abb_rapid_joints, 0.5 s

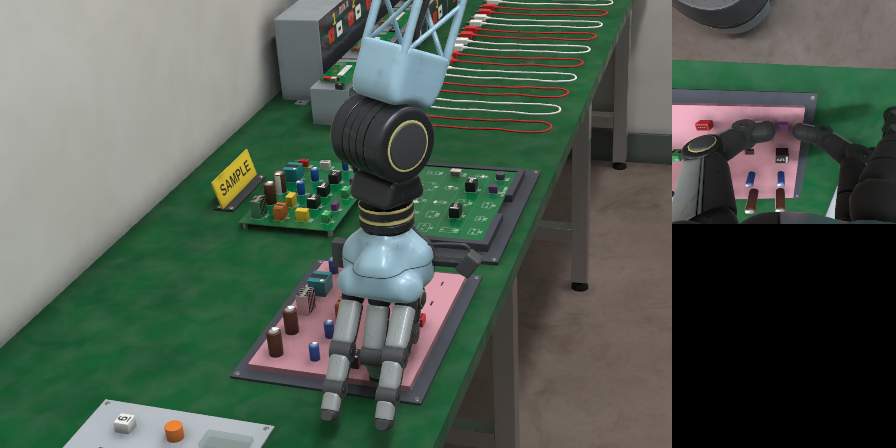R joints -29 39 21 119 -28 24 -31, 451 414 9, -1 4 -100, -19 98 4, 20, tips 0 -23 158, 30 125 156, 0 21 160, -30 125 157. Torso joints 474. Camera -110 1329 736, 50 -74 -45, -85 -52 -9
MoveAbsJ [-28.7,39.5,20.6,119.0,-27.7,24.3,-30.8], vmax, fine, tool0;
g_MoveTo 20.1;
Set_thumb [0.0,-22.8,157.8];
Set_index [30.3,124.5,156.5];
Set_middle [0.0,20.6,160.3];
Set_ring [-30.3,124.8,156.9];
Set_torso [473.9];

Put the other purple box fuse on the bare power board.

MoveAbsJ [-29.1,40.0,20.2,119.0,-27.9,23.8,-30.5], vmax, fine, tool0;
g_MoveTo 19.4;
Set_thumb [0.0,-22.7,157.9];
Set_index [30.3,124.2,156.6];
Set_middle [0.0,19.8,160.1];
Set_ring [-30.3,124.7,157.0];
